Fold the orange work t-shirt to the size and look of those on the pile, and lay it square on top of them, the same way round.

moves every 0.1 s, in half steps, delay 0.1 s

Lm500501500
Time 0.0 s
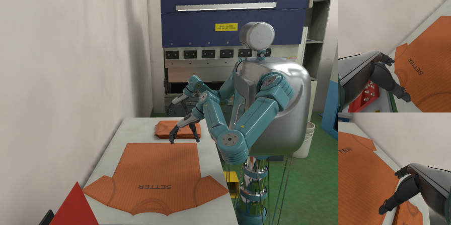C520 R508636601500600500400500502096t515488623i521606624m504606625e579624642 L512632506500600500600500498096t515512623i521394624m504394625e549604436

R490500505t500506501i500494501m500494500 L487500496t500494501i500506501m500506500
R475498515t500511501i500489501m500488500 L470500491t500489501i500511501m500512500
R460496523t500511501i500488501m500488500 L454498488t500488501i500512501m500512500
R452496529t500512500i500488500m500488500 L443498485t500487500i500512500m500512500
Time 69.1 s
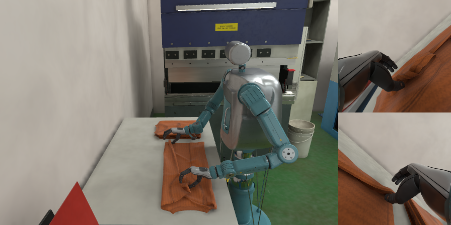C520 R490696636438579503422438503044t515518624i521576625m504576625e576654695 L514695512439579503579561496044t515483625i521424625m504424625e631653508

R503494500499500486500t500489500i500511500m500511500 L496492502499500486500t500511500i500490500m500489500
R503490500499500480500t500484500i500515500m500516500e485486511 L496490502499500480500t500515500i500485500m500485500
R503490500499500477500t500482500i500515500m500517500e479484511 L497490503499500477500t500517500i500484500m500483500
R501490499499500475500t500485500i500511501m500514500 L496492502499500475500t500516500i500485500m500485500
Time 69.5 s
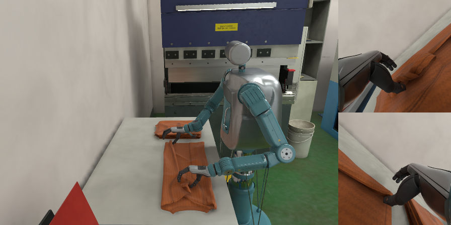C520 R491695636447585502415447503070t515505625i521589625m504590625e573652697 L514693512448585502585552496069t515495625i521411625m504411625e629658518

R503492497497500473500i500507501 L496492502497500473500e471516508
R504494498499500472500i500505500m500504500 L496492502497500473500e467512494
R504494498499500469500 L496496502497500470500t500501500
R506496500499500469500 L496498502499500469500
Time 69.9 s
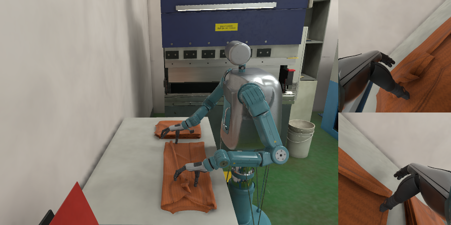C520 R493694635466594502406466504093t515493624i521600626m504601625e568649697 L514692513466594501594534495094t515508624i521399625m504399625e622661518

R507498498497500468500 L494498503499500466500
R508498497499500469500 L496498502499500469500
R507500495499500472500 L496500502499500472500
R504500498498500476500 L497504503499500475500
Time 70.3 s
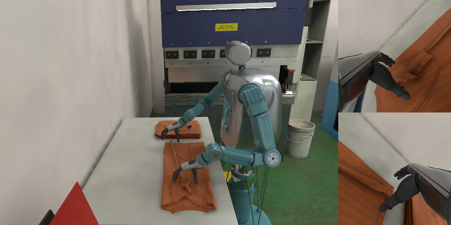C520 R495694635488599501401488504094t515493625i521601626m504601625e563647696 L513692513488599500599512495094t515508624i521399625m504399625e611663514

R503500500499500480500 L497504500498500479500
R501502499499500483500 L497506500499500483500
R501504499499500486500 L499508501499500486500
R500504500500500489500 L499510501500500489500
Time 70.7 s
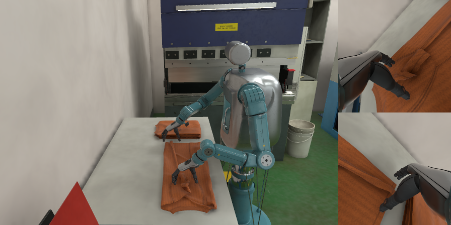C520 R496694634503600500400503504094t515493625i521601626m504601625e560646695 L513693513503600500600497495094t515508624i521399625m504399625e604663512

R500504500500500489500 L500512500500500492500
R500504500 L499510499500500494500
R500504500498500496500 L499508499500500494500
R500504500500500497500 L500506500
